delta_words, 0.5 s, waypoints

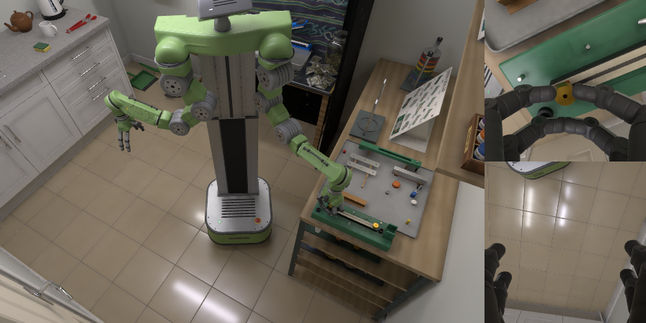R -608 1197 1106, 0 100 0, -29 0 -96, 126, tips 18 -74 147, 18 74 147, -18 74 147, -18 -74 147. L 341 1266 715, 0 100 -1, 56 -1 -83, 14, tips 21 14 132, 18 -16 131, -18 -5 130, -18 5 130. Base. Camera 1341, -3 79 62, 100 4 0

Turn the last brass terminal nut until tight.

R left 1 near 1 tipaway 0r500500500 L left 1 down 2 near 1 tipaway 0 open 9t499506499i500495500m500495500r500505500 B500500500
